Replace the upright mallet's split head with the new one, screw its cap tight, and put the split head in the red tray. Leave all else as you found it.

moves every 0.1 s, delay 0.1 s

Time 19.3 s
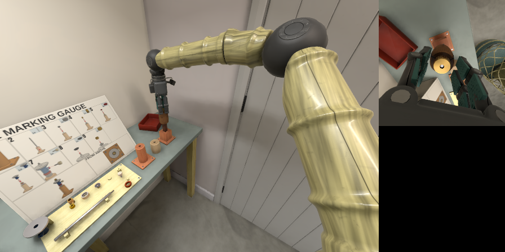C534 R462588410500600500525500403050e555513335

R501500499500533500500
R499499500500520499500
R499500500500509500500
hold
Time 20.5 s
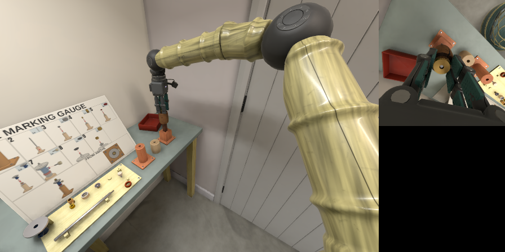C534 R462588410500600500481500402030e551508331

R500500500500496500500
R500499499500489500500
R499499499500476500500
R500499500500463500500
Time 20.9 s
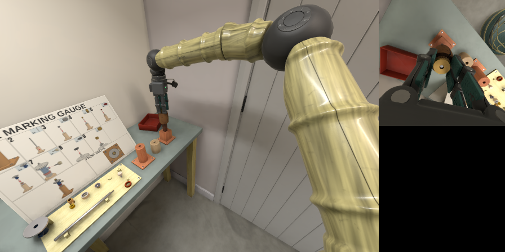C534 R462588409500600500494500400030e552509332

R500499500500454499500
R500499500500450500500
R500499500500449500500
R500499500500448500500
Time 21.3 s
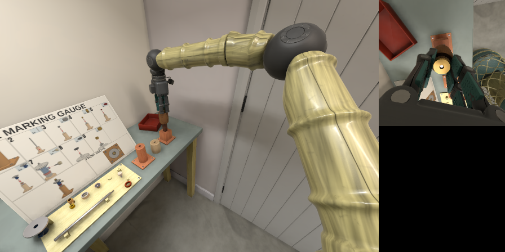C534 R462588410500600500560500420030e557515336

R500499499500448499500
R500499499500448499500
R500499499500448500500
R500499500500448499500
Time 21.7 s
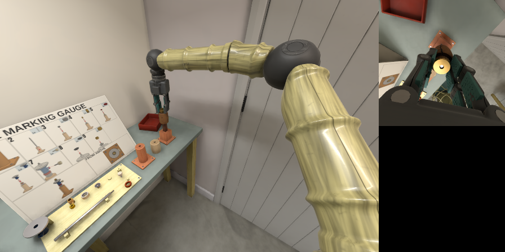C534 R462588410500600500599500487030e561522340

R500499500500448499500
R500499500500448499500
R500499500500448499500
R501499500501448499500
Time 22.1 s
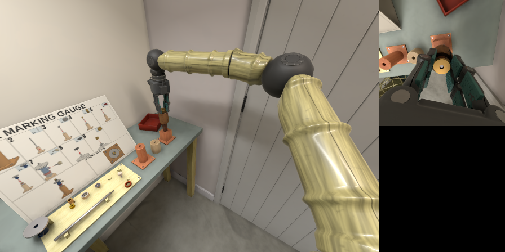C534 R462588410499600499572501569030e563531345

R501499500501448499500
R500499500501448499500
R500499500501448499500
R500499500502447499500
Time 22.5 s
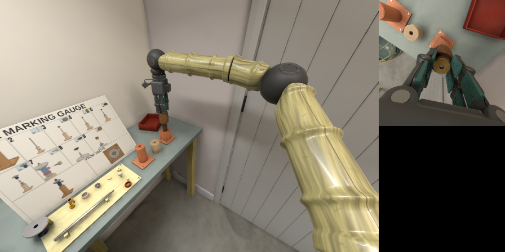C534 R462588410499600499511501599030e565536346

R500499500502447499500
R500499500502448499500
R500499500502448499500
R499499500502448499500
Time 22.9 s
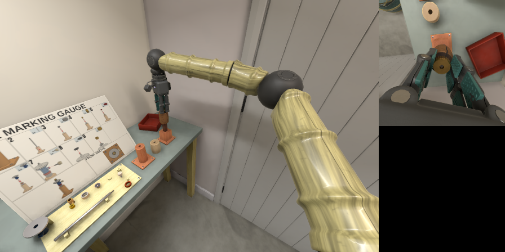C535 R462588409500600499436501577030e565541348

R499499500501448500500
R499499500501448500500
R500499500501448500500
R500499500501449500500
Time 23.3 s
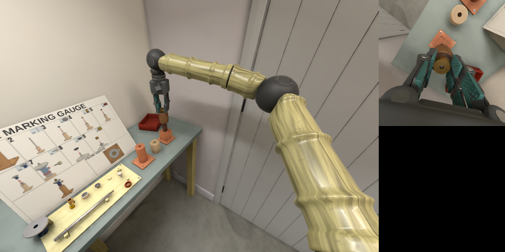C535 R462588409500600499400500508030e565545350

R500499500501451500500
R499499500501453500500
R499499500501460500500
R499499500501472500500
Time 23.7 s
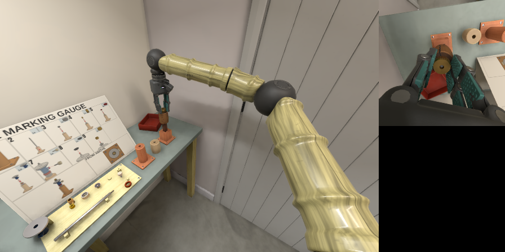C534 R462588410500600499420500440030e565549351

R500499500501484500500
hold
hold
hold
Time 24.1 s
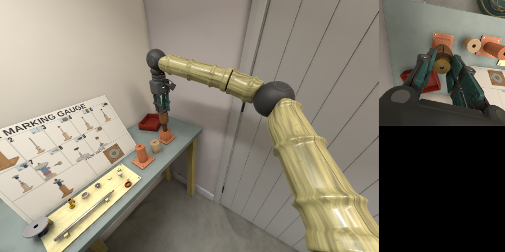C534 R462588410500600499434500424030e565550351

R500499500501500500520
hold
hold
hold
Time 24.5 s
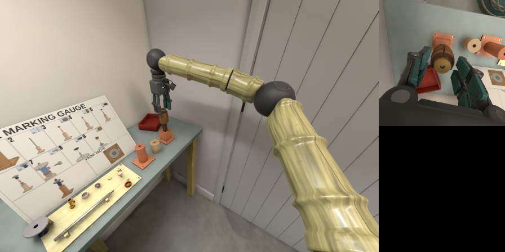C534 R462587410500600500434500424050e565550351

R499500500500504500500
R500500500500511500500e499502501
R500500499500522500500
R500500499500535501500
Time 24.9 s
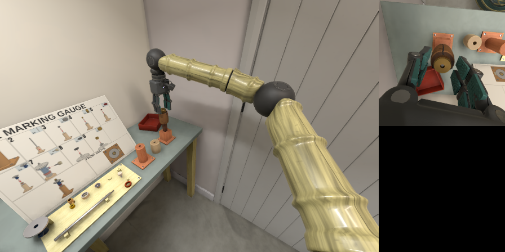C534 R462588410500600500422500438050e565550351

R499499500500545501500e500481494
R500499500500550500500e498474492
R500499499500552500500
R500500500500552501500
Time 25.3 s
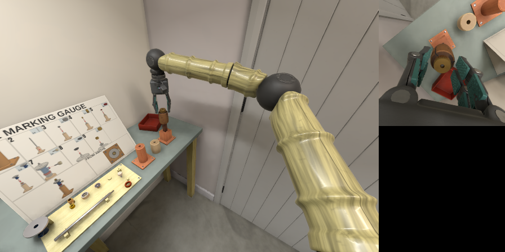C534 R462587410501600500400501496050e565543349

R500500501500552501500
R500500500500552501500
R499499499500552501500
R500500500500552501500
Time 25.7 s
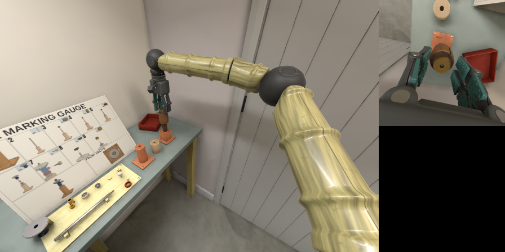C534 R462588410500600500428500569050e565538347

R500500500500552501500
R500499499500552501500
R500499499500552500500
R500499500499552500500
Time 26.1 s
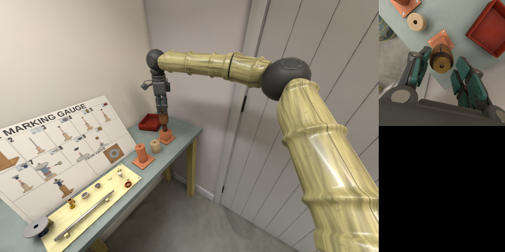C534 R462588409500600500499500600050e564532345

R500500500500552501500e495483492
R500500500500552501500
R500499499500552501500
R500500500500552500500
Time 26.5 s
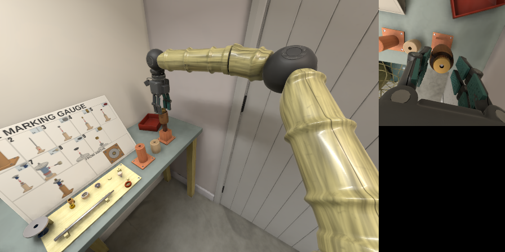C534 R462587410500600500571500571050e562525342

R499500500500550500500
R499499500500547500500e496491495
R500499500500547501500
R501500500500549501500
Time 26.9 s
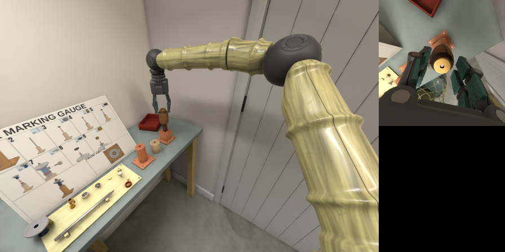C534 R462588410500600500600500503050e559520339

R501500499500551500500
R499500499500551500500
R499500500500552500500
R500499500500552500500
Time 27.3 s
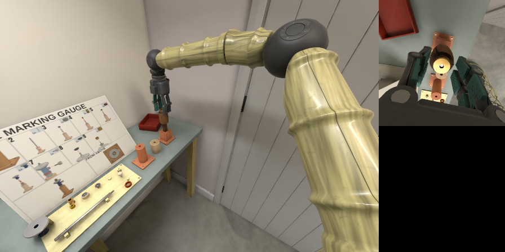C534 R462588409500600500573500432050e556514335

R500499500500551500500
R500499500500549500500
R501500500500544500500
R500500500500532500500
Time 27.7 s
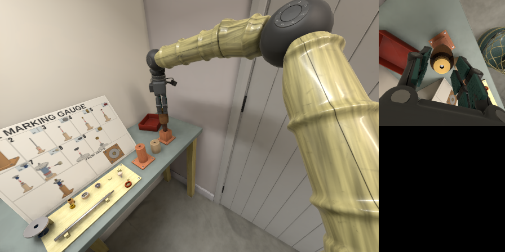C534 R462587410500600500506500400050e550506330

R500500500500519500500
R500500500500508500500
hold
hold
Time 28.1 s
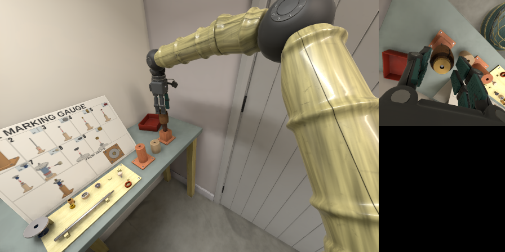C534 R462588410500600500481500402050e546504327

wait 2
R500500500500500500460
R500500500500500500460
R500499500500500500460
R500500500500500500490
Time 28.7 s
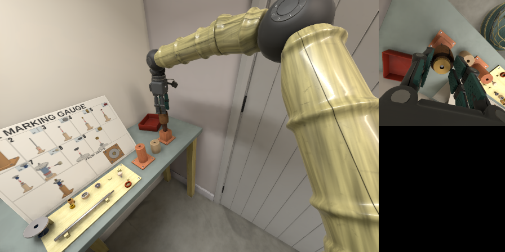C534 R462588410500600500481500402031e546504328

R500500500500498500490
R500499499501491500490
R500499499500482500500
R500499500500469500500
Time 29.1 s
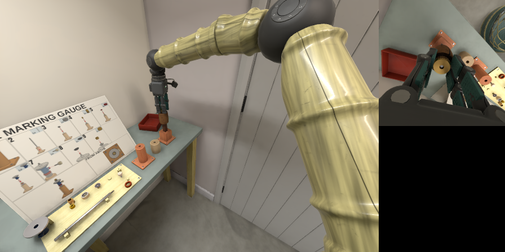C534 R462588409500600500487500401030e547504328

R500499500500457500500
R500499500500451500500
R499499500500449500500
R499499500500448500500e510515510
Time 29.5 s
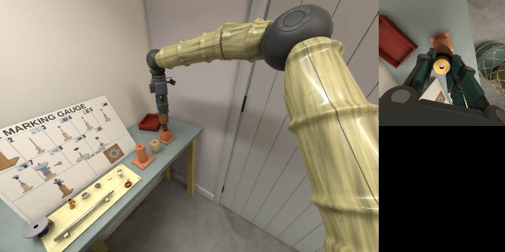C535 R462588409500600500545500411030e553510332

R500499499500448500500
R500499499500448500500
R500499500500448499500
R500499500500448499500
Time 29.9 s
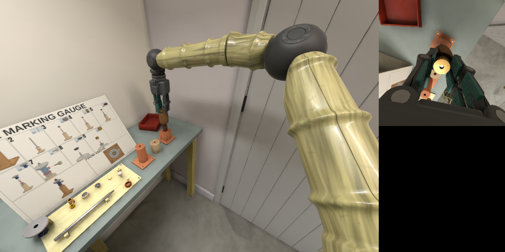C534 R462587410500600500595500470030e558517337

R500499500500448499500
R500499499500448499500
R500500499500448499500
R500499500501448499500
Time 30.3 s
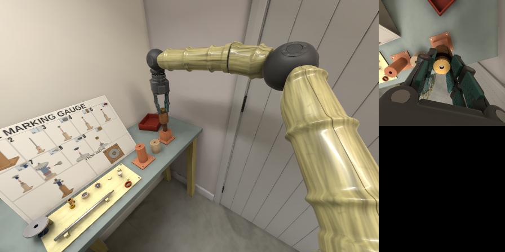C535 R462587410500600500588501547030e561524341

R501499500501448499500
R501499500501448499500
R500499500501448499500
R500499500501448499500
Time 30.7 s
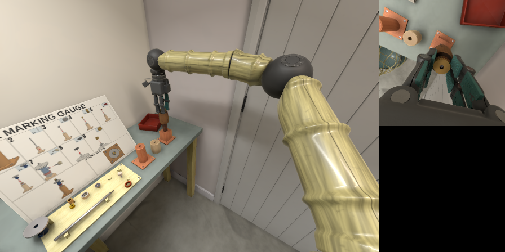C534 R462587409499600499528501596030e564531344

R500499500501448499500
R500499500501448499500
R500499500502448499500
R500499500502448500500
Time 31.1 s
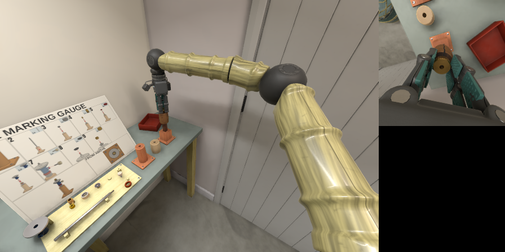C534 R462587409500600499451501587030e564537347

R500499501501448500500
R499499501501448500500
R499500500501448500500
R499500499501448500500
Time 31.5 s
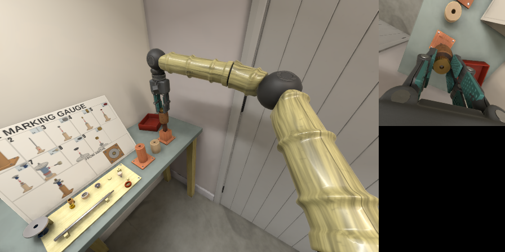C535 R462587410500600499403500526030e565542349

R500499500501448500500
R500499500501450500500
R500499500501456500500
R500499500501469500500
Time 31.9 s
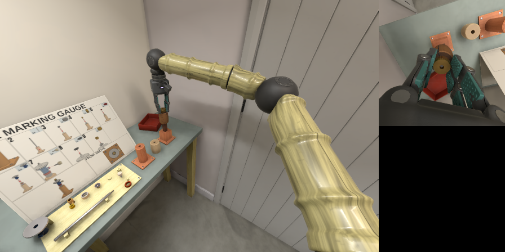C534 R462588410500600500418500443030e565547350

R500499500501481500500
R499499500501491500500
hold
hold
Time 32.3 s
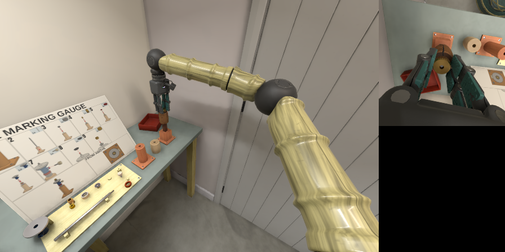C534 R462588409500600500435500424030e565548351

R500499500500500500520
hold
hold
hold
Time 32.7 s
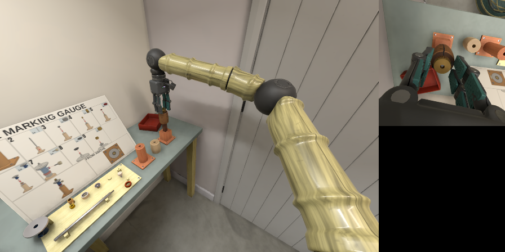C534 R462587410500600499435500424051e565548351

hold
R500500500501505500500
R500500500500513500500
R500500499500525500500
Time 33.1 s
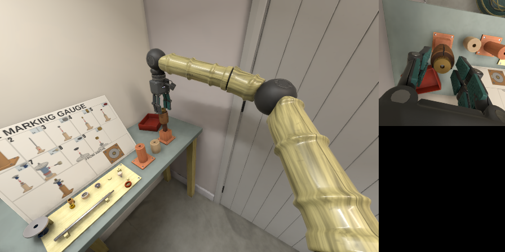C534 R462587410500600500432500426050e565548351

R499500500500538501500
R499499500500547501500
R500499500500550500500
R500500499500551500500
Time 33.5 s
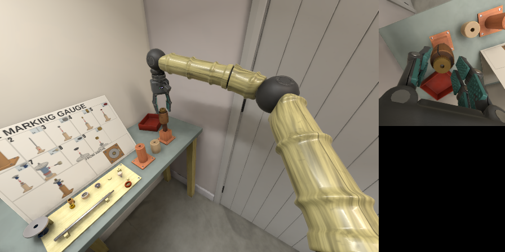C534 R462587410500600500404500471050e565545350

R500499499500552501500
R500499500500552501500
R500500500500552501500
R500500500500552500500
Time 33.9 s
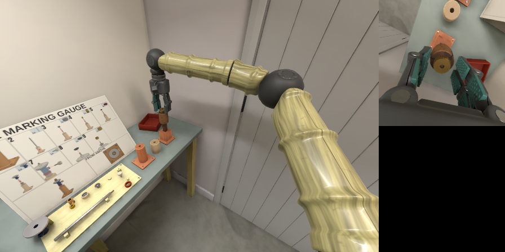C534 R462587410500600500412500548050e565540348

R500499500500552500500
R500499499500552501500
R500499500500552501500
R500500500500552501500
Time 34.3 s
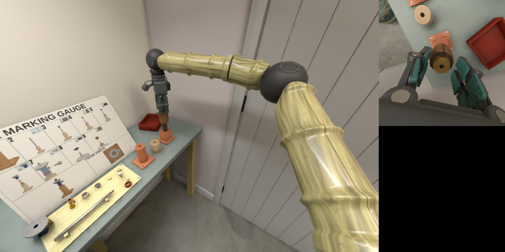C534 R462587409500600500483500598050e564533345

R500500500500552501500
R500499500500552501500
R500499499500552500500
R500500499500552500500
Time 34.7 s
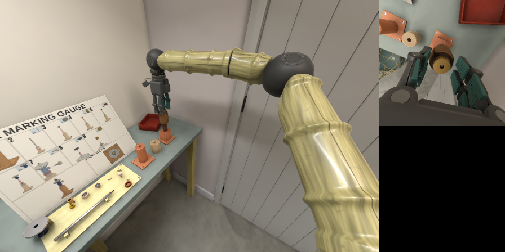C534 R462587410500600500558500581050e562527342

R500500500500552501500
R500499500500552501500
R500499500500552500500
R499499500500552500500
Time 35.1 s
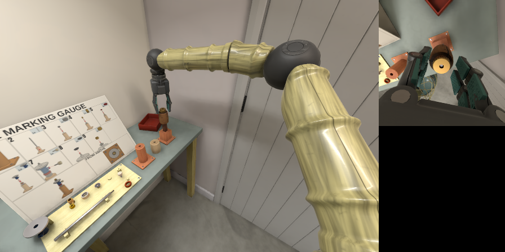C534 R462587410500600500597500525050e560522340

R499500500500552501500
R500500499500552501500
R500499499500552500500
R500499500500552500500
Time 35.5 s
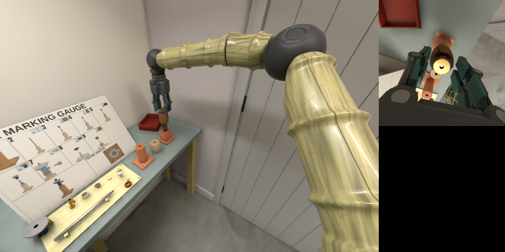C534 R462587409500600500580500439050e555513334

R500499500500552500500
R501500500500550500500
R500500500500547500500
R499500500500538500500
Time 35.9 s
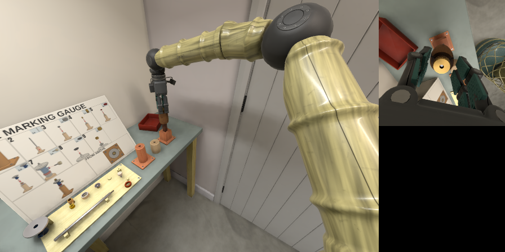C534 R462587410500600500514500401050e549506329

R500500499500525500500
R501499500500513500500
hold
R500500500500501500500
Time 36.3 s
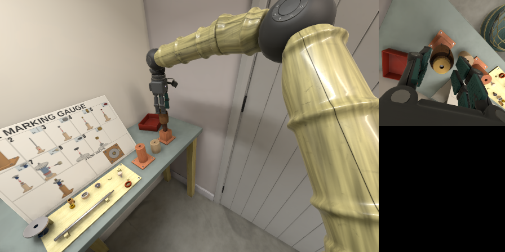C534 R462587410500600500482500402050e547504328

hold
R500500500500500500460
R499500500500500500460
R499501499500500500460
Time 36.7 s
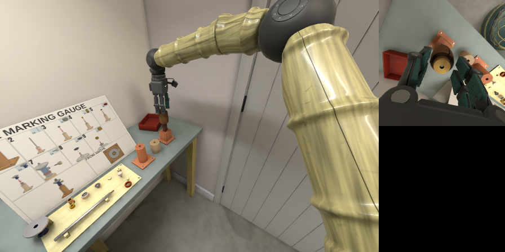C534 R462587410500600500481500402049e547504328

R499501499500499500468
hold
R500501500500495500500
R500501500500488500500
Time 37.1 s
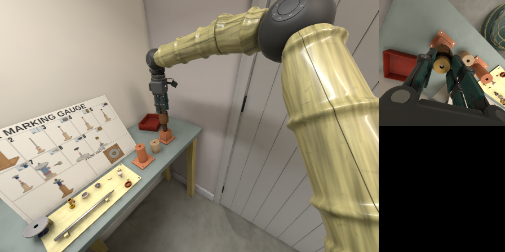C534 R462587410500600500481500402030e547504328

R500501500500475500500
R500501500500461500500
R500500500500453500500
R500500500500449500500
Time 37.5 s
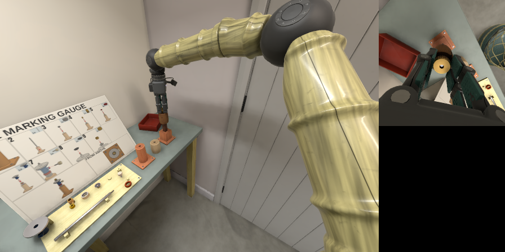C534 R462587410500600500518500402030e550507330

R500500499500448500500
R499500499500448499500
R499500500500448499500
R500500500500447499500
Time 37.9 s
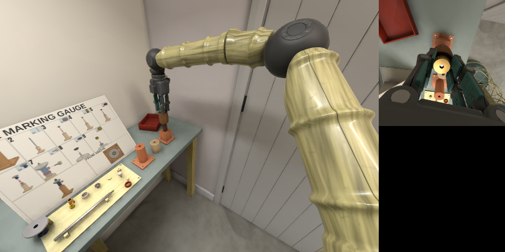C534 R462587409500600500582500443030e556514336

R500500500500447500500
R500500500500448500500
R500499500500448499500
R500499500500448499500
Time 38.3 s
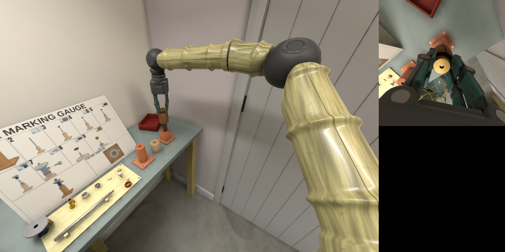C534 R462587409500600500598500519030e560522340

R500499500501448499500
R500499500501448499500
R500499500501448499500
R500499500501448499500
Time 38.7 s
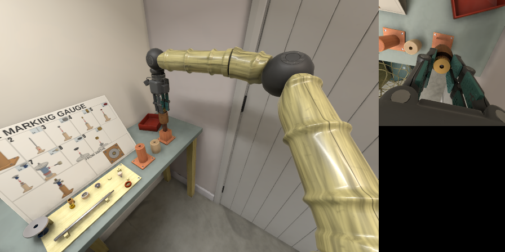C534 R462587409500600499555501584030e563530344

R500499500501448500500
R500499500501448500500
R500499500501448500500
R500499500501448500500
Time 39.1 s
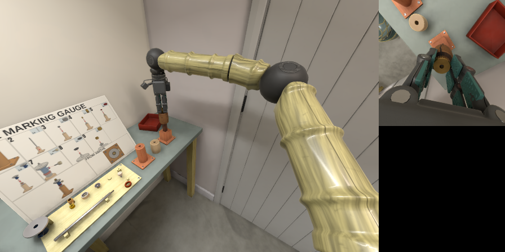C534 R462587409500600499479501598030e564536346

R500498500502448500500
R500499500502448500500
R499498500501448500500
R499498500501448500500
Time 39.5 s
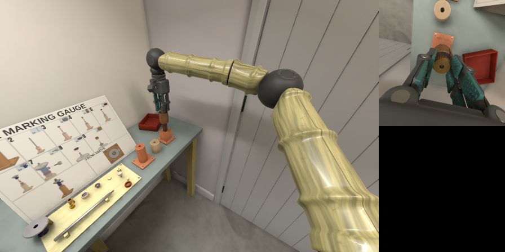C534 R462587409500600499415501553030e565541348

R499499500501448500500
R500499500501448501500
R500499500501449501500
R499499500501452501500
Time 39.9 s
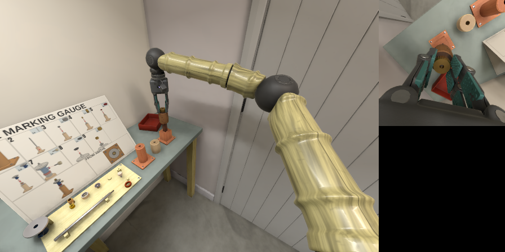C534 R462587409501600499403500476030e565545350

R499499500501462500500
R499499500501475500500
R500499500501487501500
R500499500501495501500
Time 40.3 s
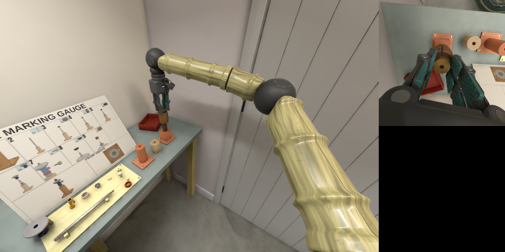C534 R462587409501600499431500427030e565548351

hold
hold
hold
R499500500
R499501500
